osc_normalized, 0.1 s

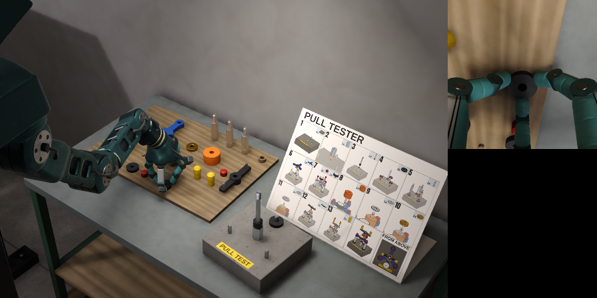R 617 81 27, 0 0 -100, -84 55 0, 32, tips 0 -25 152, 21 12 152, -20 12 152. Base. Camera -562 -813 1271, 68 40 -61, 50 -87 -1

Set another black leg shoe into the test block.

[0.000, -0.011, 0.051, 0.000, 0.000, 0.000, 0.78, 0.000, 0.000, 0.000, 0.000, 0.000, 0.000, 0.000, 0.000, 0.000, 0.000, 0.000, 0.000]
